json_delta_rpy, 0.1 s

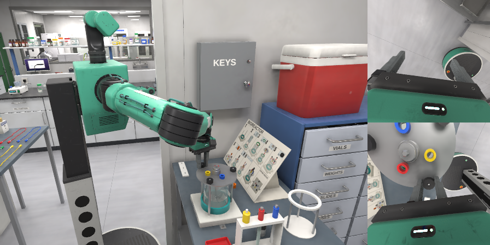R 388 -372 206, 0 -1 -100, -100 -9 0, 27. L 482 626 130, 0 0 -100, 0 -100 0, 110. Base. Camera -71 -1137 736, 41 84 -35, 90 -44 -2

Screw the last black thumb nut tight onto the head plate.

{"right": {"position": {"x": -0.4, "y": -0.2, "z": -0.1}, "rotation": {"roll": 0.3, "pitch": -0.1, "yaw": -7.0}, "grip": 0.14}}
